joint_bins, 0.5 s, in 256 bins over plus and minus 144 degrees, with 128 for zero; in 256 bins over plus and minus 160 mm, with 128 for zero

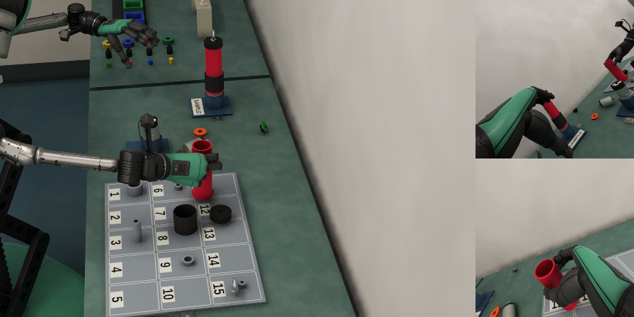R joints -35 8 61 96 98 -39 -1, 220 -608 116, 83 29 -48, 34 -94 0, 40, tips 15 19 124, 24 74 126, 6 73 126, -10 43 56, -22 42 51. L joints 30 -8 -31 62 89 -52 -85, 477 -207 159, 10 -71 -70, -9 70 -71, 96, tips 15 12 123, 21 -106 124, 4 -106 125, -12 -107 122, -28 -104 102. Torso joints 342. Base. Camera -990 -1535 1184, 68 46 -58, 56 -83 0

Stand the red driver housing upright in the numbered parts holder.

129 128 128 127 128 128 127 67 128 128 128 128 128 128 128 128 128 128 128 128 128 128 128 128 128 128 128 128 128 128 255 128 128 128 128 128 128 128 128 128 128 128 128 128 128 128 128 128 128 128
